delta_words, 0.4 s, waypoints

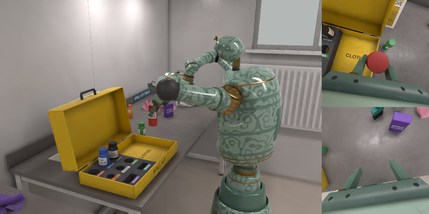R 136 471 1731, -24 96 10, 40 0 92, 80. L -45 460 1388, -46 87 20, 39 0 92, 47. Base. Camera 667, 0 30 96, 100 1 0

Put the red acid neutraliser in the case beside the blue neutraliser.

R right 1 up 1 tipaway 0 L right 1 up 1 near 1 tipaway 0 close 17 B499603499
